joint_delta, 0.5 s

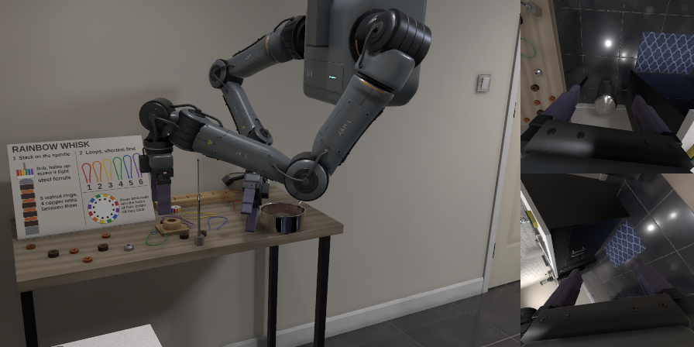R joints 56 57 -138 125 28 -21 -52, 242 -107 113, 36 66 -66, -30 -59 -75, 94. L joints 23 -10 -27 90 5 -115 23, 500 19 226, 0 0 -100, 0 100 0, 94. Torso joints 562. Base. Camera 657 1190 617, -31 -91 -26, -95 32 2

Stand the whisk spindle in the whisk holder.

R500500500500500500500500 B500500386
